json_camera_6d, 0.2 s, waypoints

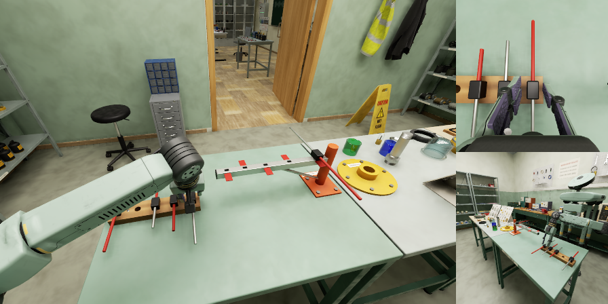R -117 128 605, -10 46 88, 98 -12 17, 40. Base. Camera 1296, 0 -81 -58
{"arm": {"position": [-0.117, 0.128, 0.605], "rotation": [-0.183, -0.878, 0.443, 0.978, -0.117, 0.171], "gripper": 0.040}, "base": [0.000, 0.000, 0.000]}

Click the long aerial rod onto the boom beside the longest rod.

{"arm": {"position": [-0.116, 0.134, 0.609], "rotation": [-0.184, -0.877, 0.443, 0.978, -0.120, 0.169], "gripper": 0.040}, "base": [0.000, 0.000, 0.000]}
